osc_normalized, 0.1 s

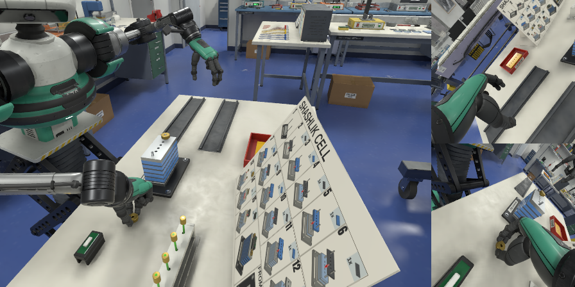R 437 -191 17, 0 0 -100, -31 95 0, 16, tips 15 28 124, 24 57 126, 7 61 125, -10 40 63, -21 39 57. L 415 321 182, 0 0 -100, -98 21 0, 77, tips 15 -1 124, 24 -93 125, 7 -93 126, -10 -40 66, -22 -39 59. Base. Camera 777 -516 496, -30 78 -54, 93 36 0

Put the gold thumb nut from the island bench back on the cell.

[-0.005, 0.000, 0.009, 0.000, 0.000, 0.000, 0.97, 0.000, 0.000, 0.000, 0.000, 0.000, 0.000, 0.000, 0.000, 0.000, 0.000, 0.000, 0.000, 0.000, 0.000, 0.000, 0.000, 0.000, 0.000, 0.000, 0.000, 0.000, -0.60, 0.000, 0.000, 0.000, 0.000, 0.000, 0.000, 0.000, 0.000, 0.000, 0.000, 0.000, 0.000, 0.000, 0.000, 0.000, 0.000, 0.000, 0.000]
